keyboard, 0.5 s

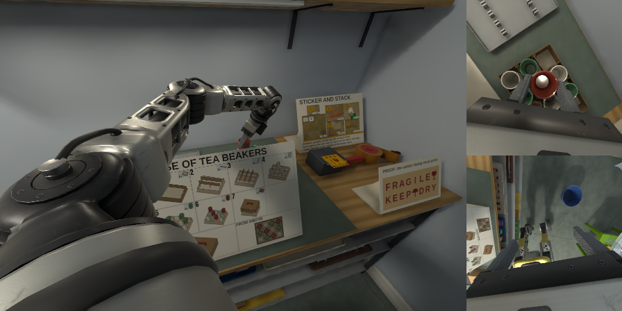R 365 124 -38, 0 100 0, 61 0 -79, 110. L 46 370 603, -36 91 20, 49 0 87, 51. Base. Head 52 36. Camera 527, 0 59 80, 100 0 0

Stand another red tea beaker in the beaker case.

L> d10 f12 s3 x5
